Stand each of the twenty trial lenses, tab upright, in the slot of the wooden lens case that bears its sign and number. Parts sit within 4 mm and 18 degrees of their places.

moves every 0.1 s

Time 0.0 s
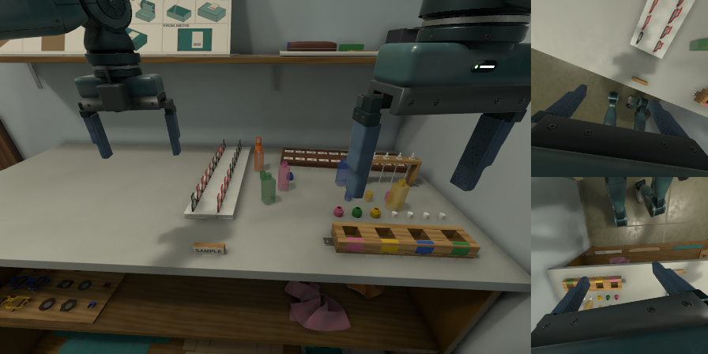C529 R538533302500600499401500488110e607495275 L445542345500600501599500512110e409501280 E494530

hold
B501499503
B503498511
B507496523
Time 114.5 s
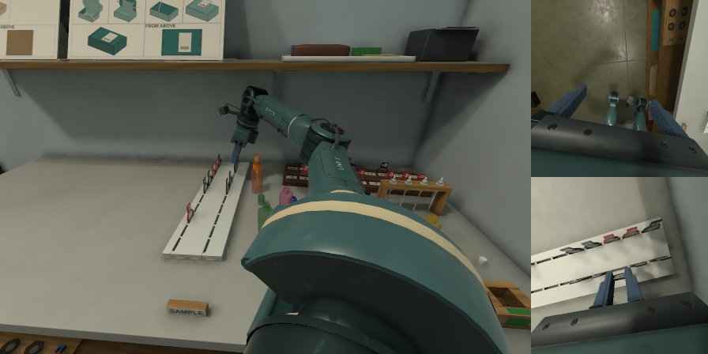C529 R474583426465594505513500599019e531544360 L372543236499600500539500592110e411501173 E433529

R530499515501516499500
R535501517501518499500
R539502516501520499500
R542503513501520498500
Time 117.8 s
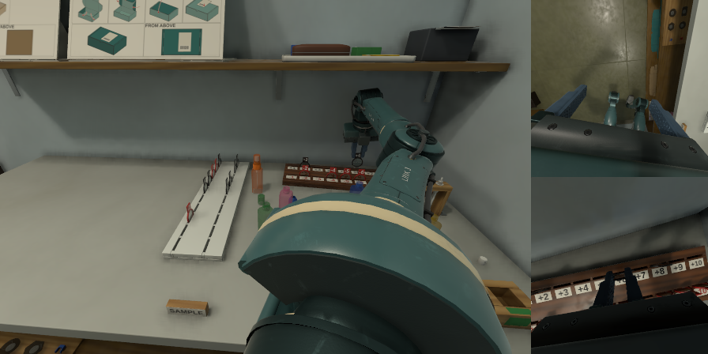C529 R582583438517593533598487485019e565542346 L372542236499600500539500592110e411501173 E433529

R501505500
R500505500
R500505500
R500505500
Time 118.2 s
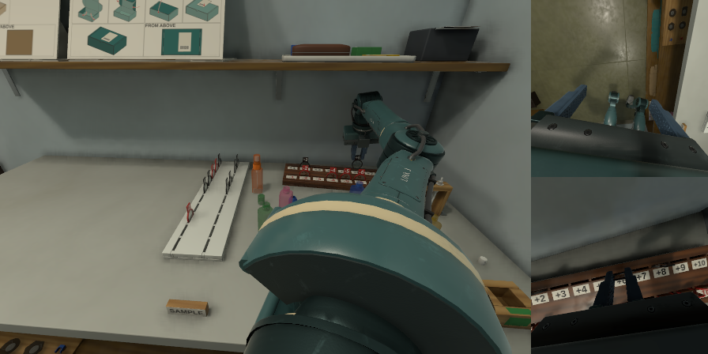C529 R583584438517593533598487485019e566543345 L372542236499600500539500592110e411501173 E433529

R500505500
R499505501
R500505500e501505500
R500505500
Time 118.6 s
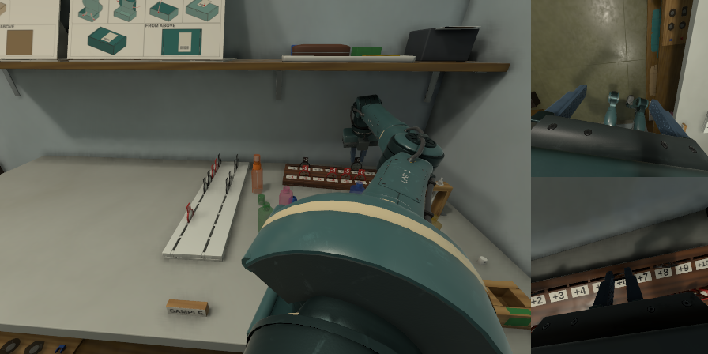C529 R583587438517593533598487485019e566544345 L372542236499600500539500592110e411502173 E433529

R500505500
R500505500
R499505500
R500505500
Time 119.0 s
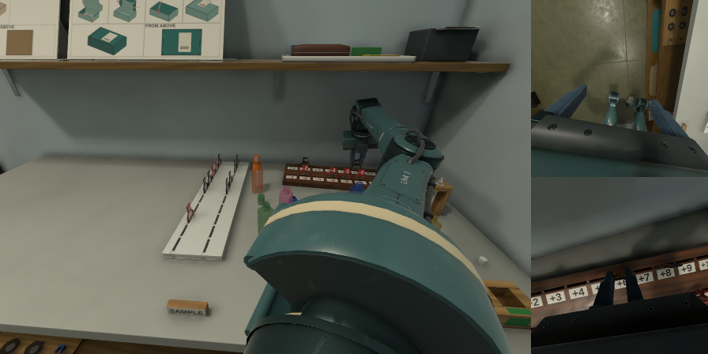C529 R582589438517593533598487485019e566545345 L372542236499600500539500592110e411502173 E433529

hold
hold
hold
R500500500500500500510
R500500500500500500509
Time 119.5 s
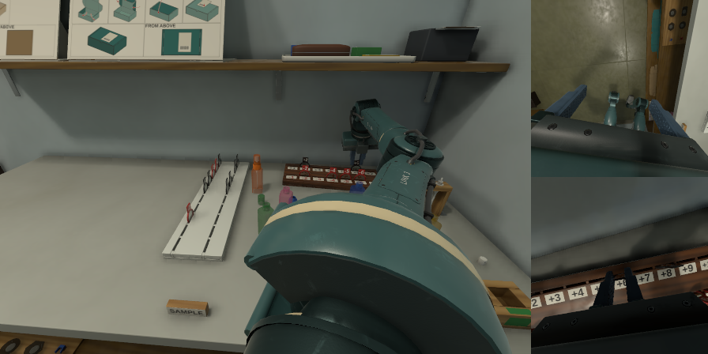C529 R583590438517593533598487485021e566545345 L372542236499600500539500592110e411502173 E433529

hold
hold
hold
hold
R500489500500500500504
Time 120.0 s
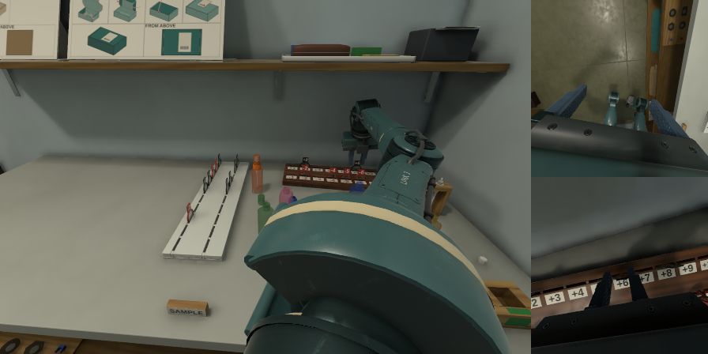C529 R583589438517593533598487485028e566545345 L372542236499600500539500592110e411502173 E433529

R499479500501499501506
R492479499502494501500
R484486499503488502500
R475494500504483502500
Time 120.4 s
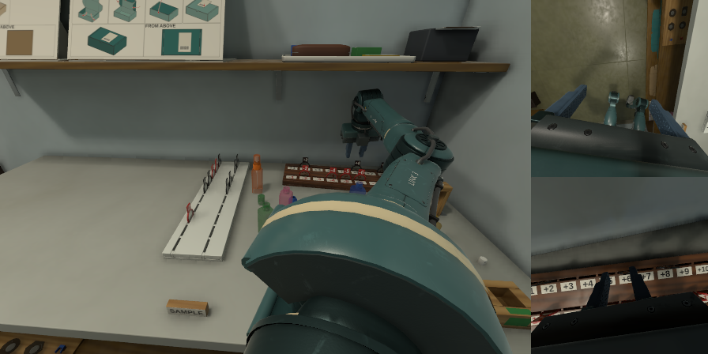C529 R579582438512592537599489493034e568544344 L372542236499600500539500592110e411502173 E433529

R469498501504482503500
R463501502504481503500e507510493 Le500500500
R459501502505481504500e505511495
R455500501505481504500e503508498
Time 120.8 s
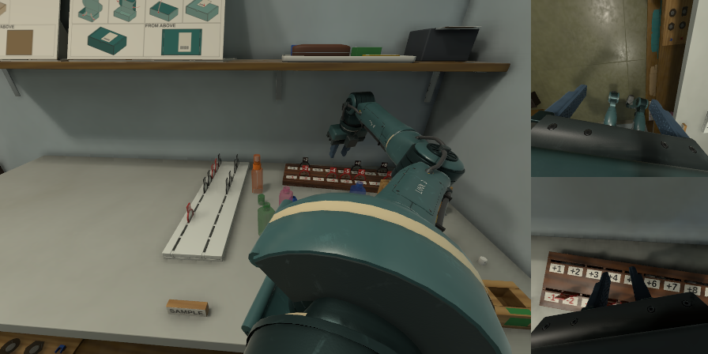C529 R564582438497590544598493520034e572547340 L372542236499600500539500592110e411502173 E433529

R453499501504481503500e500504499
R449498502504481503500e496504503
R448497502505481503500e494505506
R446495501505481503500
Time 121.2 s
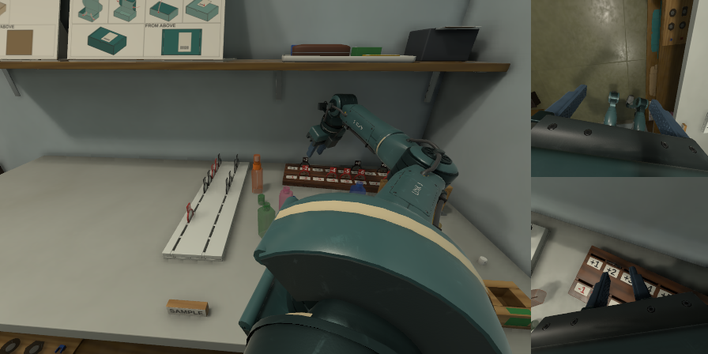C529 R541581439479586547587495549034e571549341 L372542236499600500539500592110e411502173 E433529

R446495501504481503500
R446496501504481503500
R446495501505481503500
R447495501505481504500
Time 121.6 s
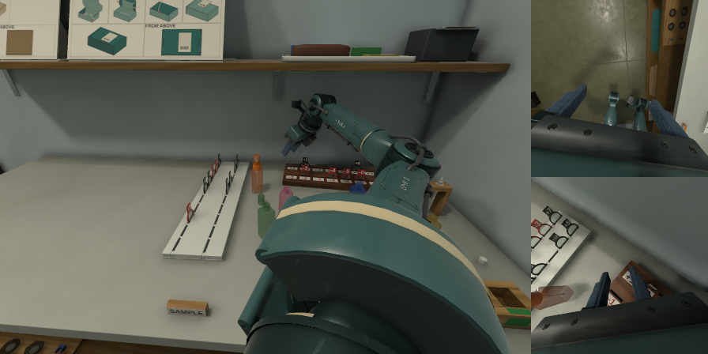C529 R517579439463582544571494571034e566549345 L372543236499600500539500592110e411502173 E433529

R448496501504481504500
R450498501504482503500
R452498500505482503500
R454499500505481503500
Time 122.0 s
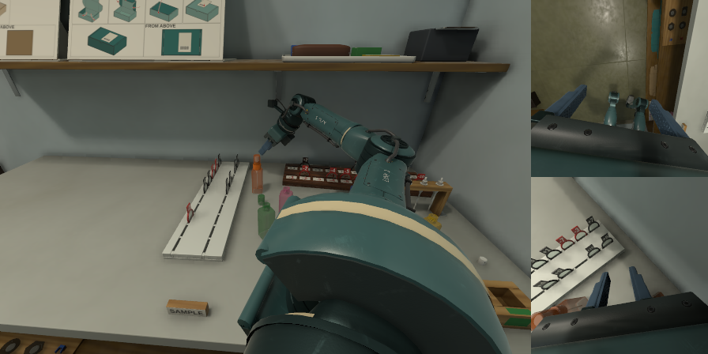C529 R496578439448577536549492587034e558547351 L372543236499600500539500592110e411502173 E433529

R457500500505481503500
R459502499504481503500
R463503498504481503500
R467503497505481503500
